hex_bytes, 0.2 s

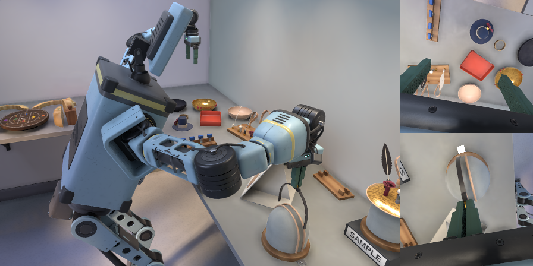R 294 532 755, 0 100 0, -94 0 -33, 3. L -40 352 1612, 0 100 0, -34 0 94, 110. Base. Camera 774, 0 44 90, 100 -1 0

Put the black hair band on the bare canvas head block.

7F582F86F8018047C0FFF800800800800800800000800800800
